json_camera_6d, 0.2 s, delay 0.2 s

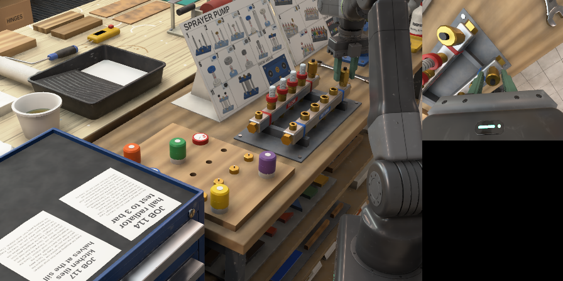R 395 -193 1738, 0 85 53, 95 -16 27, 39. Base. Camera 846, 0 -85 -53
{"arm": {"position": [0.395, -0.193, 1.738], "rotation": [-0.316, -0.501, 0.806, 0.949, -0.164, 0.271], "gripper": 0.039}, "base": [0.000, 0.000, 0.000]}

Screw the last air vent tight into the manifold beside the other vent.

{"arm": {"position": [0.395, -0.193, 1.737], "rotation": [-0.501, -0.457, 0.735, 0.865, -0.261, 0.428], "gripper": 0.044}, "base": [0.000, 0.000, 0.000]}
